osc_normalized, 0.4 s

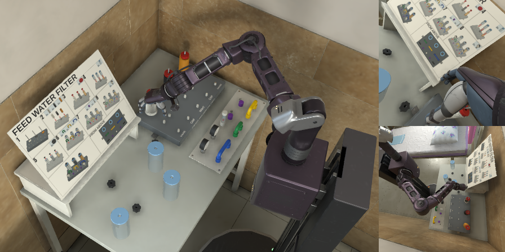R 544 -221 171, 1 -1 -100, 99 14 1, 75, tips 12 -4 104, 20 83 105, 5 83 105, -8 34 53, -18 32 49. Base. Camera 164 738 1475, 14 -58 -80, -94 -33 7

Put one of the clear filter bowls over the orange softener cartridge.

[-0.231, 0.474, -0.047, 0.006, 0.011, 0.013, -0.84, 0.000, 0.000, 0.000, 0.000, 0.000, 0.000, 0.000, 0.000, 0.000, 0.000, -0.001, 0.017, -0.003, 0.009, 0.011, 0.000, 0.000, 0.000]
